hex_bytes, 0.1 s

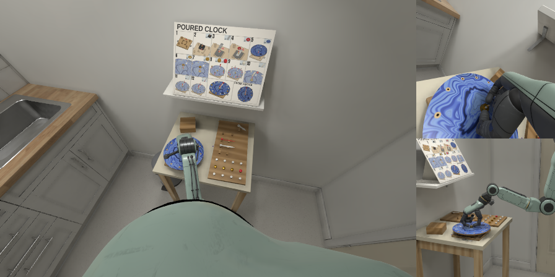R -137 778 501, 0 100 4, -25 -4 97, 10, tips 22 35 129, 23 77 130, 8 52 89, -13 48 80. Base. Head -17 53. Camera 822, 0 80 61, 100 0 0

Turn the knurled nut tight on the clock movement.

7FF8068017FD81366EE85800800800800800800800800800800800800800800800800800
